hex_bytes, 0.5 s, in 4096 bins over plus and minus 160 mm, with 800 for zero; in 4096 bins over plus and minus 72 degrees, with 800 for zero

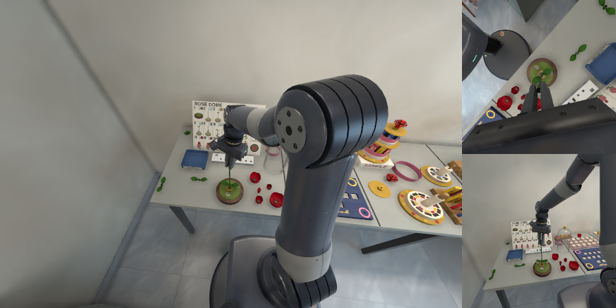R -6 538 387, -11 98 -16, -81 1 59, 10. Base. Head 6 50. Camera 779, 0 77 64, 100 0 0

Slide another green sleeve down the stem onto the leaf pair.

7E97FB88A800800800EB3800800800800800
